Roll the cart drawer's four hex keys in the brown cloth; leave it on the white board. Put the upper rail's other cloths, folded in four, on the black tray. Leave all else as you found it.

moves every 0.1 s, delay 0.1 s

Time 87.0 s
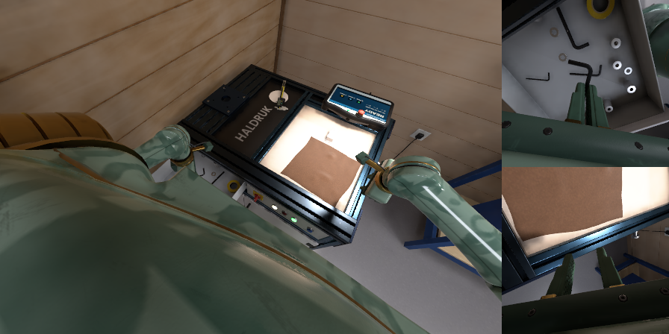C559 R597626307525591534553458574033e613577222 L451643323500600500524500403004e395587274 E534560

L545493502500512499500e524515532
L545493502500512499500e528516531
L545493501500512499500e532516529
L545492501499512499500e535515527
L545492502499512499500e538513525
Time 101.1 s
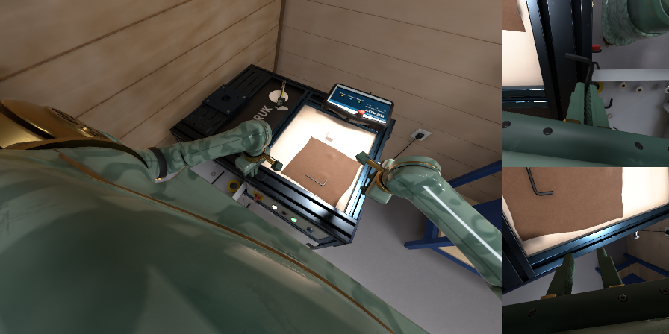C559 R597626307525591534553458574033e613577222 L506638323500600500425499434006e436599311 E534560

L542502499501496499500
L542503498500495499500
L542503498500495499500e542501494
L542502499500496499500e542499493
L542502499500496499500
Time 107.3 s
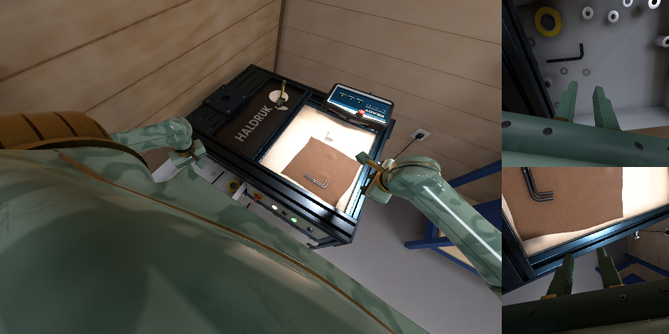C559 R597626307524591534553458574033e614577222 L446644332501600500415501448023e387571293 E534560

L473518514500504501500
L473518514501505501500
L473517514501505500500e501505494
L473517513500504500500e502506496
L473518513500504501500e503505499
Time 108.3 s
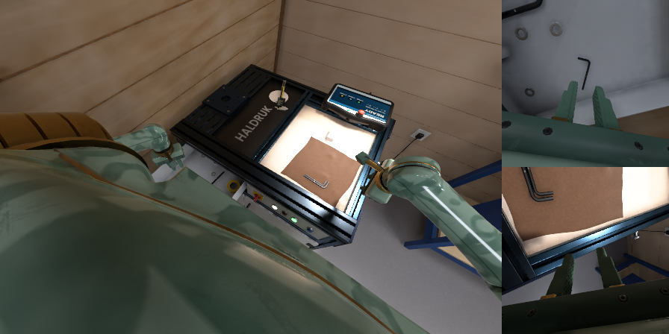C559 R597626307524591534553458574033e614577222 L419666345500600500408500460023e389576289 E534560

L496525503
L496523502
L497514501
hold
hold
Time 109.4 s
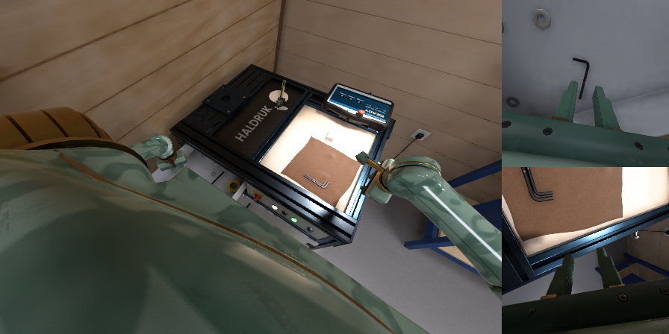C559 R597626307524591534553458574033e613577222 L417680347500600500408500461023e396584290 E534560

L499518501500499500497
L499512501
L500505500
L500503499
L500503500
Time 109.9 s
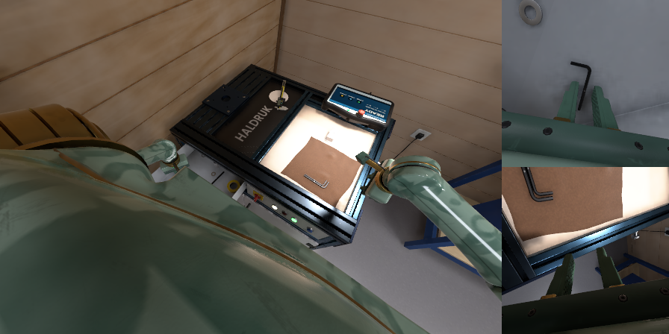C559 R597626307524591534553458574033e613577222 L417687347500600500408500460020e401589292 E534560

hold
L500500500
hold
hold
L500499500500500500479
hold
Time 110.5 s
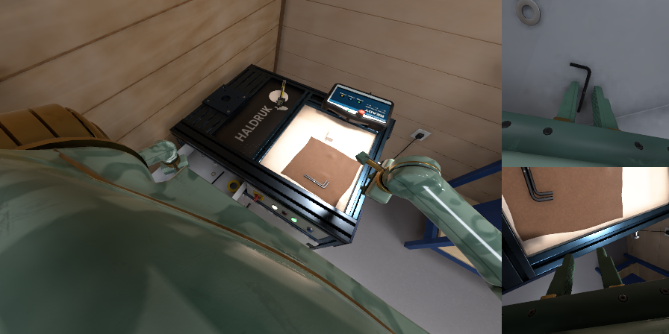C559 R597626307524591534553458574033e613577222 L417688347500600500408500460020e401589292 E534560

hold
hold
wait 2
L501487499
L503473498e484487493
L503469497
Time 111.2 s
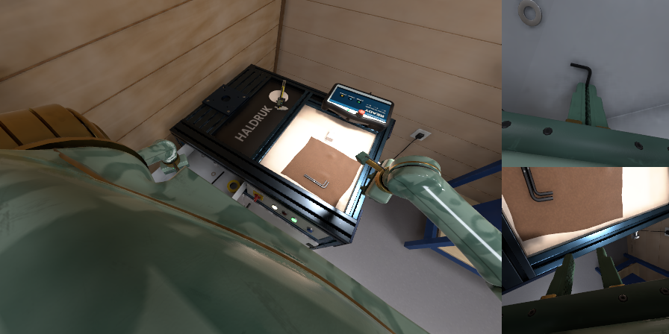C560 R597626307524591534553458574033e613577222 L417686347500600500408500460003e400588291 E534560

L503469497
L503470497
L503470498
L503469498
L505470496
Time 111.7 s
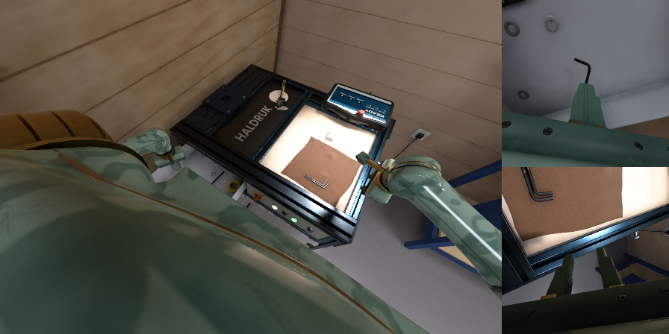C559 R597626307524591534553458574033e613577222 L418669346500600500408500460000e390578290 E534560

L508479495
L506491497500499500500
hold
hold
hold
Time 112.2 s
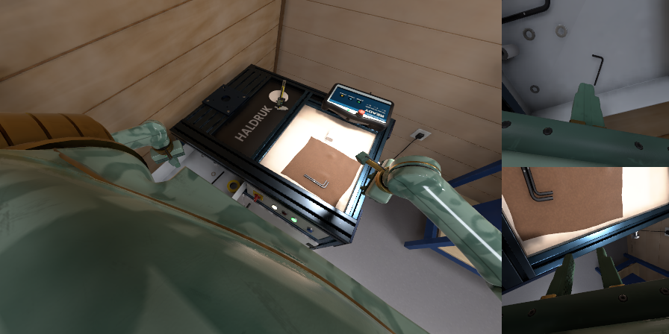C559 R597626307524591534553458574033e613577222 L421660345500600501409500459000e387571290 E534560

L496509498500500500510
L492520496
L491523496
L491523496500501500505
L490523495
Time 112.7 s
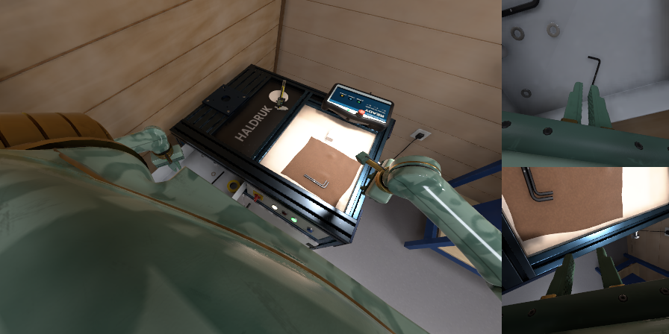C559 R597626307524591534553458574033e613577222 L419666344500600500409500459010e388575289 E534560

L490523495500500500505
L491523496
L492522496
L494518497e509512496
L498514499e509511497
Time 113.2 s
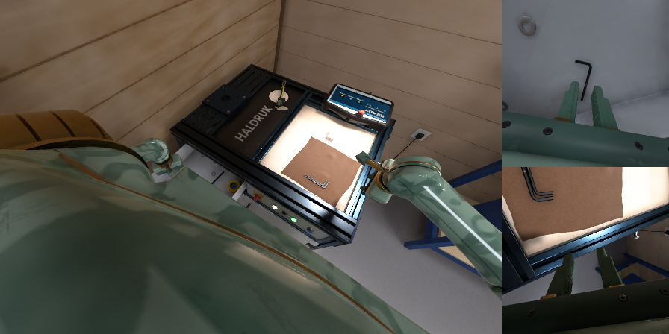C559 R597626307524591534553458574033e614577222 L413680342500600500409500460020e393582287 E534560

L500513500
L500512500
L500508500
L500504500
L500503500
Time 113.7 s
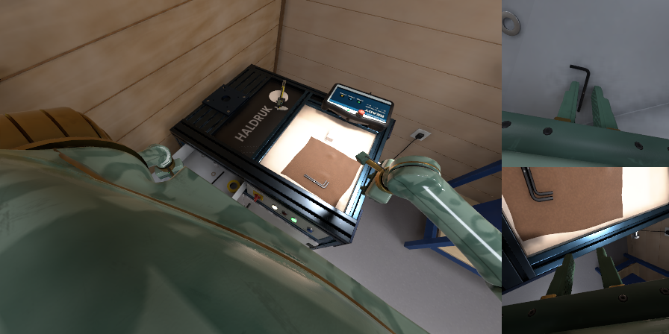C560 R597626307524591534553458574033e613577222 L413687341500600500409500460020e397587287 E534560

L500503500
L500502500
L500502499
hold
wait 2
L499501499500501500495
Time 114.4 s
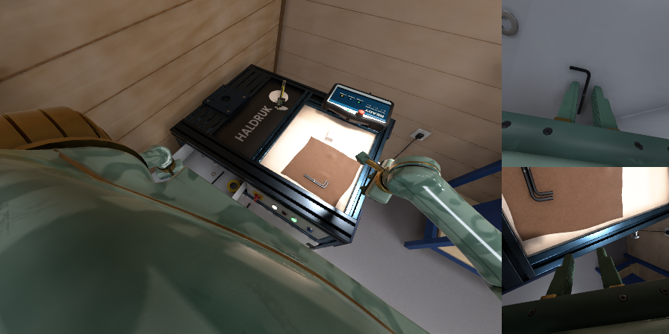C559 R597626307524591534553458574033e613577222 L413688342500600500409500460020e398587287 E534560

hold
hold
L500501500500499500495
hold
hold
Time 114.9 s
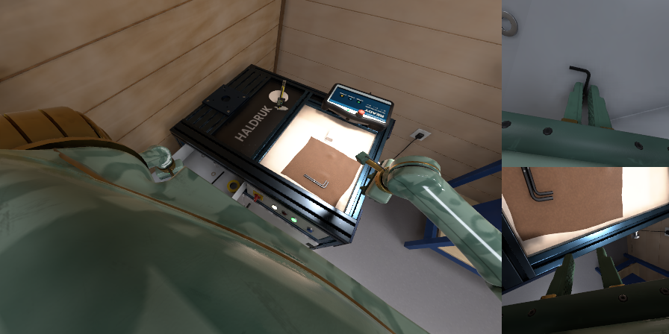C559 R597626307524591534553458574033e613577222 L413688342500600500408500460010e398587287 E534560

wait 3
L500501499500500501503
L500501500500500501503
L501501500500500500497
hold
L500501500500500500497
L500501500500500500497
hold
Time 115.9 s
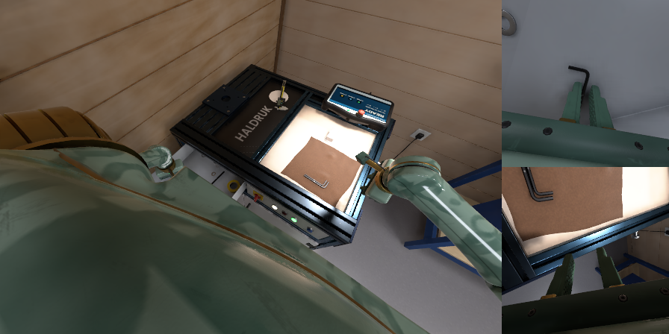C559 R597626307524591534553458574033e613577222 L413688342500600500408500460012e398587287 E534560

hold
hold
L500501500500500500497
hold
L500501499500500500497
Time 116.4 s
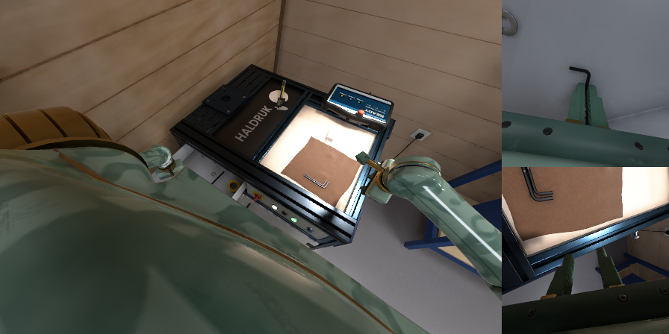C559 R597626307524591534553458574033e613577222 L413688342500600500408500460004e398587288 E534560

hold
hold
L500501499500500500505
hold
hold
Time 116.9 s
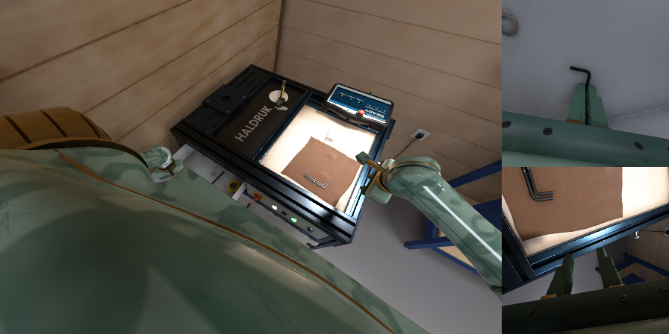C559 R597626307524591534553458574033e613577222 L413688342500600500408500460003e398587287 E534560

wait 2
L500498499
L500495499
L500492500
L500492500
L500492500
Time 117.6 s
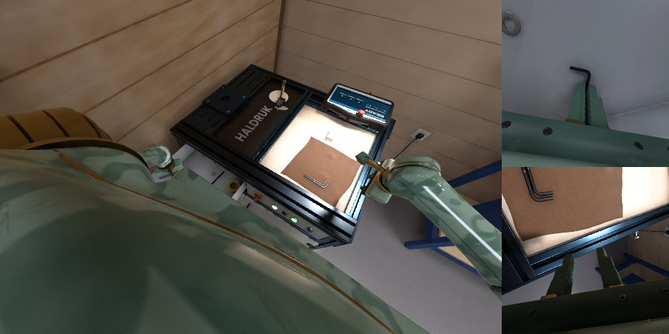C559 R597626307524591534553458574033e613577222 L413687341500600500409500460003e396586287 E534560

L500492500
L500492500
L500493500
hold
hold
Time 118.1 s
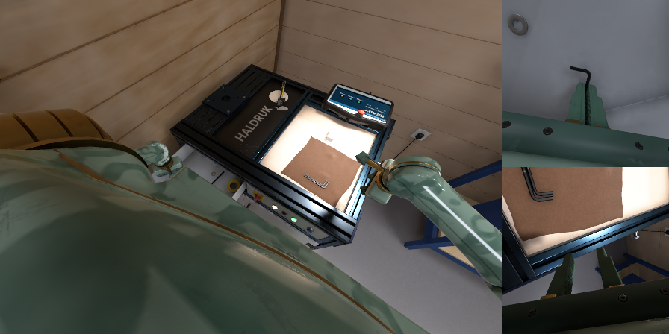C559 R597626307524591534553458574033e613577222 L413682341500600500408500460003e394583287 E534560

L500499500
hold
L500498500
L503490499
L507480499
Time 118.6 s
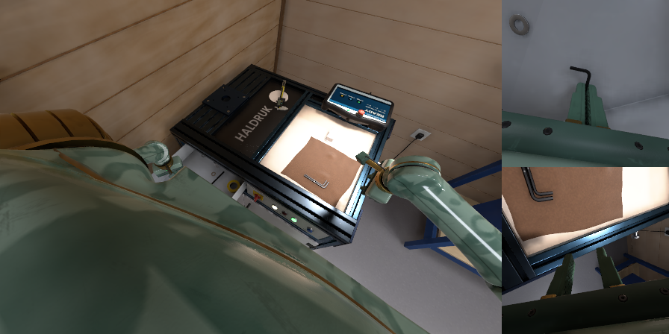C559 R597626307524591534553458574033e613577222 L413682341500600500409500460003e394583287 E534560

L508476500e490488499
L508477499e491489499
L508477499e491487501
L508476500e492486502
L508476500
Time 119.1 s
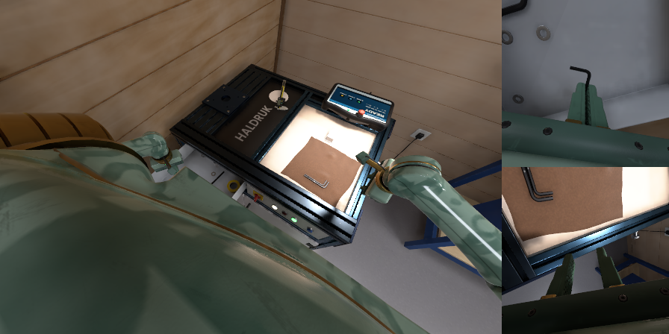C559 R597626307524591534553458574033e614576222 L417669341500600500408500460003e388576287 E534560

L509477499
L515478499500499500500
L522480498500498500500
L526480498500497500500
L526480497499497499500
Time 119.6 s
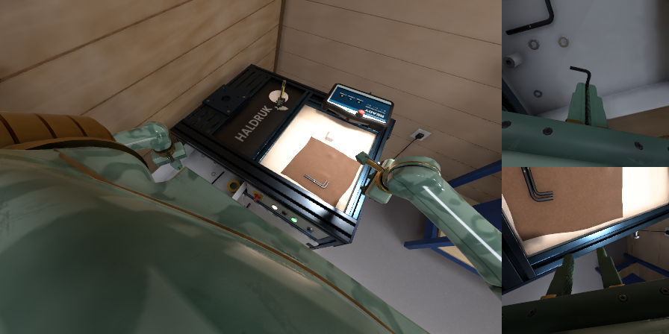C559 R597626307524591534553458574033e613577222 L426656340499600501409500458003e385570289 E534560

L526480497499497499500
L526481497500497500500e503498512
L525481498500497500500e504499513
L526482498500497500500e505498516
L530487500500497500500e510504518
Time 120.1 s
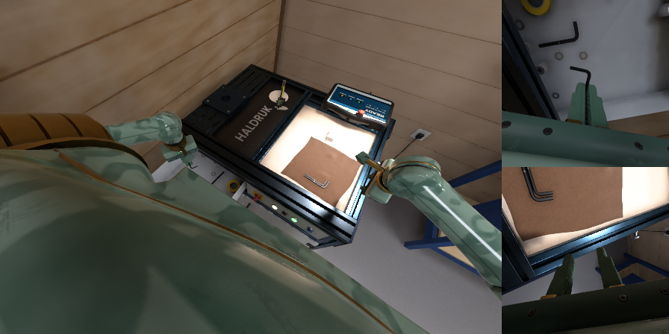C559 R597626307524591534553458574033e613577222 L440645339500600501412500452003e386567295 E534560

L534494502499497499500
L536497503500497499500
L536497502500497499500
L536497502500497499500
L536497502500497500500
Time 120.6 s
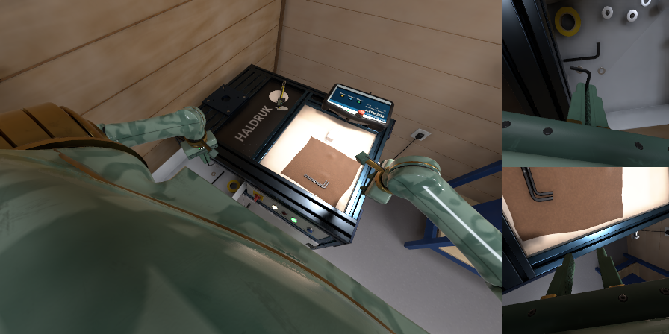C559 R597626307525591534553458574033e613577222 L459642340500600500415500447003e395574305 E534560

L536497502500497500500e529524510
L536497502500497499500
L535497503500496499500
L535496503500496500500
L536497502500497500500
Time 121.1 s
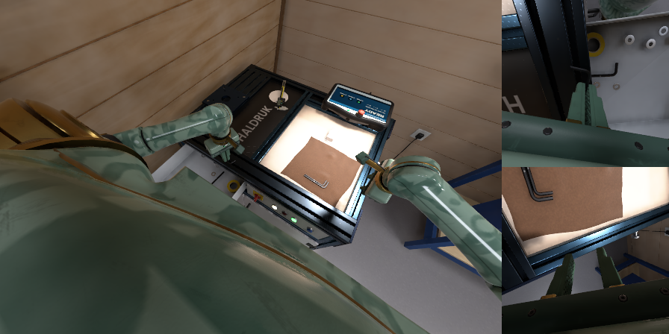C559 R597626307525591534553458574033e613577222 L479641342500600500419500442003e411586311 E534560

L536497501501497500500
L537498497501497499500e534514506
L539500492500496499500e536515503
L540501490500496500500e537512502
L540501490500496500500
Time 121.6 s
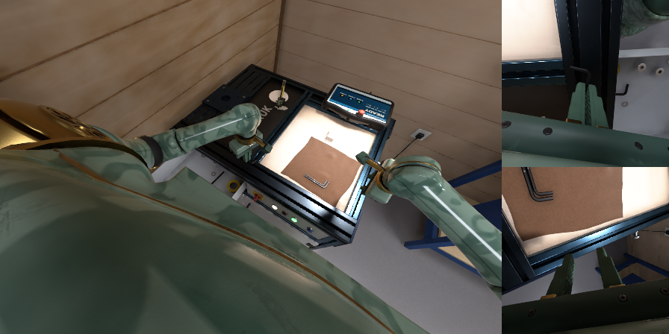C559 R597626307525591534553458574033e613577222 L500640340500600500423500437003e430593316 E534560

L540502489500495499500
L539502489501495499500
L539501490501496500500
L540500490500496500500
L540501489500496499500e538503494
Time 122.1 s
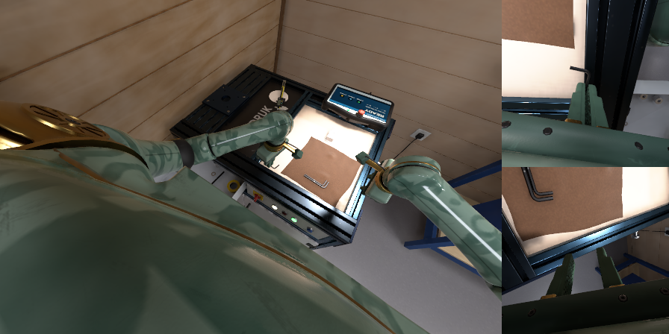C559 R597626307525591534553458574033e613577222 L522641334499600500428500431003e451597316 E534560

L539501489500496499500e537502491
L539501490500495499500
L540501490501495499500
L540501490501496499500
L538501490500496499500
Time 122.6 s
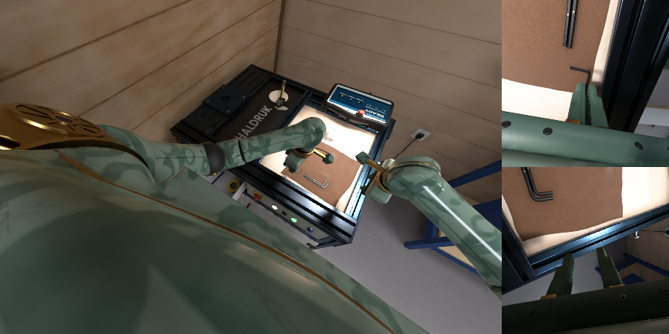C559 R597626307525591534553458574033e613577222 L545642328500600500434500425003e472596313 E534560

L532503492
L525506494
L522507496
L522507496
L522507496
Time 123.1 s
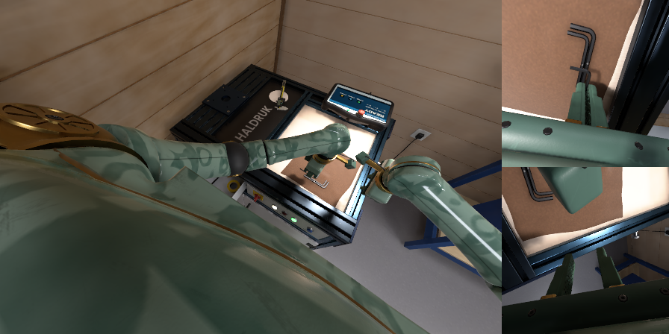C559 R597626307525591534553458574033e613577222 L561645325500600500437500423003e488591309 E534560

L520508496
L512508498
L504507499
L500507500
L499508500500500500500
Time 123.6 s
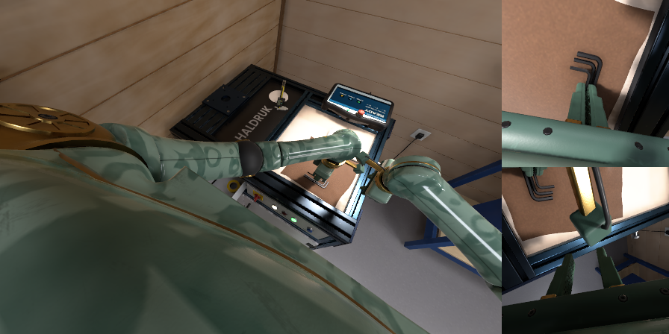C559 R597626307524591534553458574033e613577222 L568649323500600500437500423003e497586307 E534560

hold
hold
L499500500
hold
hold
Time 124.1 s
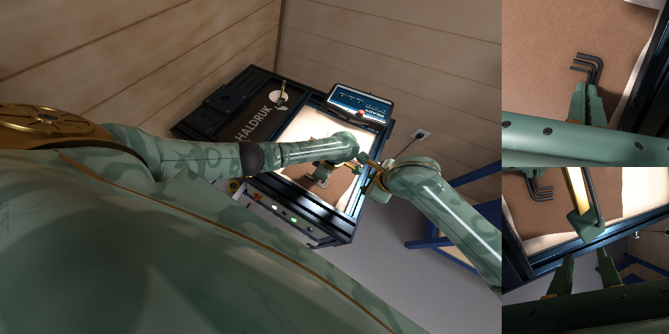C559 R597626307524591534553458574033e613577222 L568651323500600500436500423003e497586306 E534560

hold
L500499500500500500510
L500499500500500500504
L500500499500500500496
L499500499
L499500500500500500504
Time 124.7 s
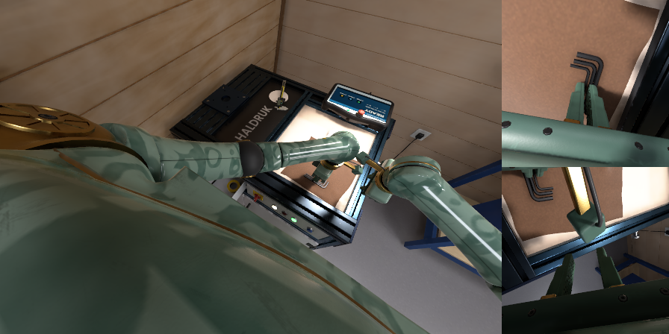C559 R597626307524591534553458574033e613577222 L568651323500600500437500423009e497586306 E534560

hold
L499494500500500500507
L496485500
L494479501500500500505
L494478501
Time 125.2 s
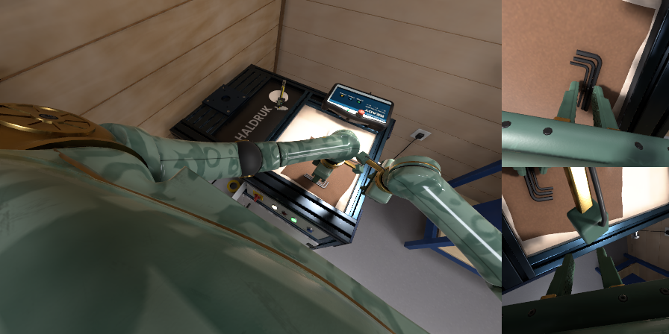C559 R597626307524591534553458574033e613577222 L567649323500600500437500423020e496587307 E534560

L495483501
hold
L499498500
hold
hold
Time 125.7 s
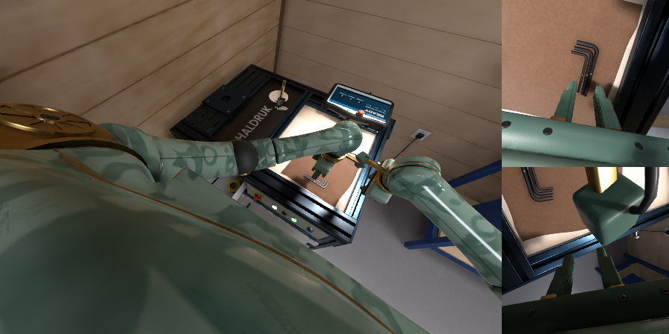C559 R597626307524591534553458574033e613577222 L565641324500600500436500423025e494588308 E534560

hold
L500500499
hold
hold
L500499499
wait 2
L480499500500494499500
L460498501500489498500
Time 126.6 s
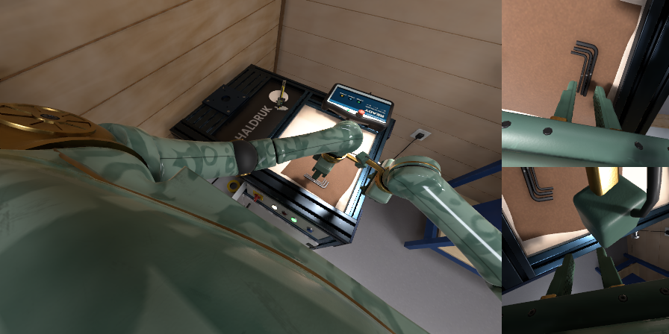C559 R597626307524591534553458574033e613577222 L564641323500600500437500422025e494588308 E534560

L452498502499487498500
L452498502499487499500
L453499502499487499500
L454499502499487499500
L453498502499487499500
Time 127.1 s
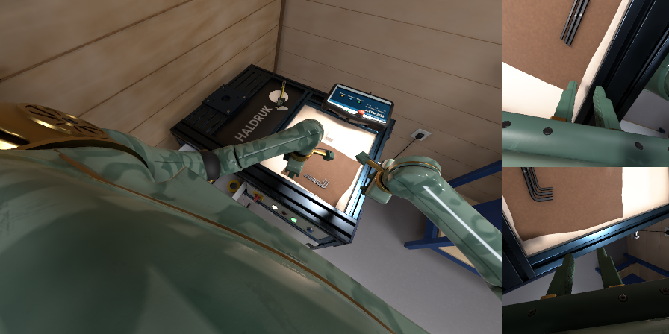C559 R597626307524591534553458574033e613577222 L539640325505600500458502409025e469599309 E534560

L452498502499486499500
L453499501498486499500
L453498502499487499500e455501494
L453498502499487499500e455499492
L454499501499487499500e455495492
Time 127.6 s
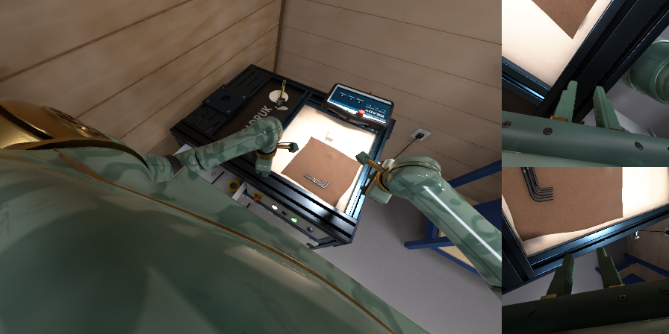C559 R597626307524591534553458574033e613576222 L513638326508600500482501402025e444602307 E534560

L459501501499486499500e459494489
L465503500500485498500
L467505499501485498500
L467505499501485498500
L468504499501485498500
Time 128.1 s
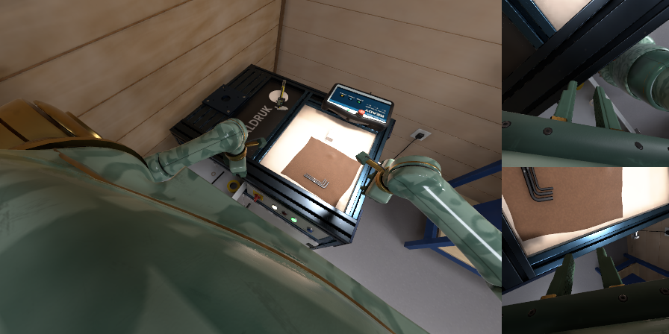C559 R597626307524591534553458574033e613577222 L492640326512599502510501401025e421599300 E534560

L468504499501485498500e471491478
L468505499500486498500e472490475
L468505499500486497500e473488475
L467504500501485498500
L467504499501485498500
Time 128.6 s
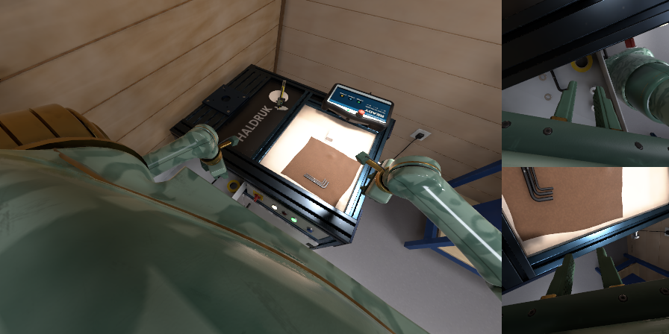C559 R597626307524591534553458574033e613576222 L475643326516598507538500408025e405593287 E534560

L468505499501485498500
L469507500501485498500
L476514503502487498500
L483522507502488498500e504505477
L486525509502488499500e509509482
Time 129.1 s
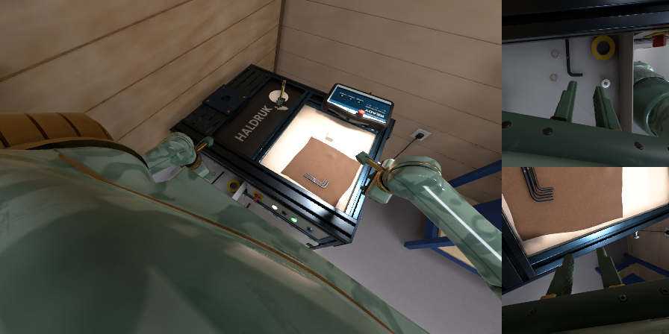C559 R597626307524591534553458574033e614577222 L459648327517598514562500421025e395587273 E534560

L486525510502488499500e509508486
L486526509502488498500e509508488
L488526509502489498500e510509490
L495524508501494499500
L502523507
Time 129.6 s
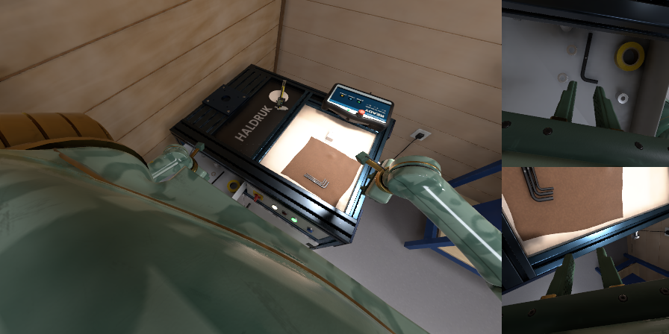C559 R597626307524591534553458574033e614577222 L452661332517597519576500435025e400592265 E534560

L504523507
L505523507
L505523507
L504521506
L503512503
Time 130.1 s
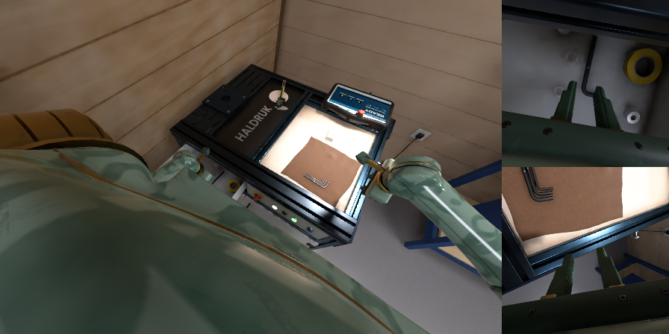C559 R597626307524591534553458574033e613577222 L455676336517597520577500437025e406597269 E534560

hold
L500499500
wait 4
L500500500
hold
hold
L501507501500499500500
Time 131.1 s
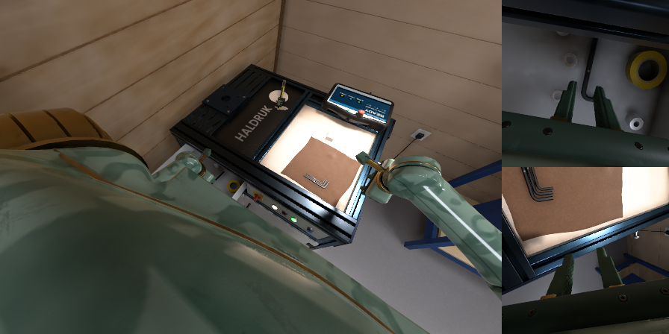C559 R597626307524591534553458574033e613577222 L455678337517597520577500436025e408598270 E534560

L502514501
L503516501
L503515501
L502511501
L501507501
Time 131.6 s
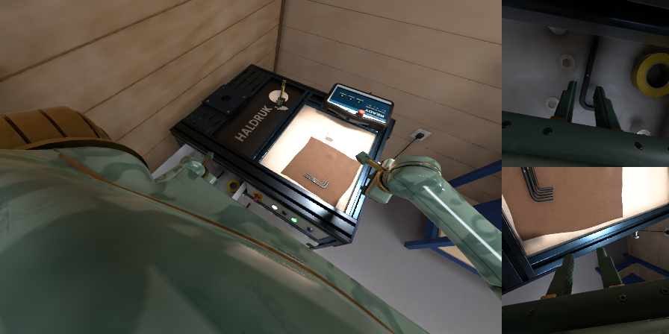C559 R597626307524591534553458574033e613577222 L456685338517597520578500437025e411601271 E534560

L500505501
L500505500
L500503500
hold
hold
L500501500500499500493
